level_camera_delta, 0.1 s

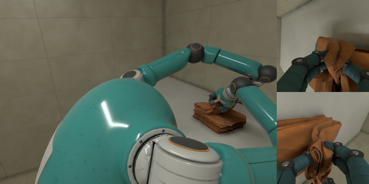R 370 359 745, -1 66 75, -39 -70 60, 4, tips 0 -12 143, 12 9 146, -12 9 146. L 483 344 810, -13 68 72, 35 71 -61, 6, tips 0 30 144, 12 7 143, -12 7 144. Base. Camera 490, -2 34 94, 100 5 0

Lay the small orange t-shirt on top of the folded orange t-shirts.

R501503496502499500496t500518491i500483492m500482492 L499504497502499500494t500482495i500511493m500512492 B500500500
